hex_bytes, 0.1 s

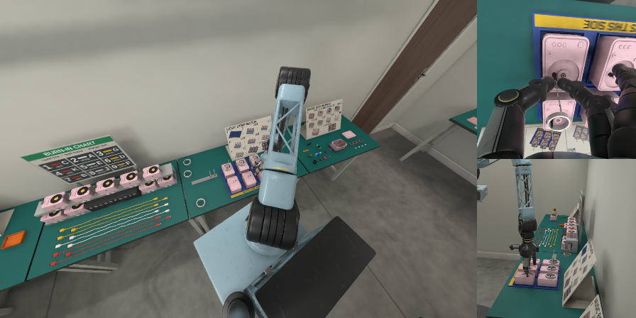R 208 1037 696, -10 99 -4, -92 -11 -38, 2, tips 0 -14 176, 30 96 175, 0 11 178, -30 96 176. Camera 1934, 0 80 60, 100 0 0

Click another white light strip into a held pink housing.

7FC8296F9800800800DBE8008008008008177EB8008107FE8008147F6
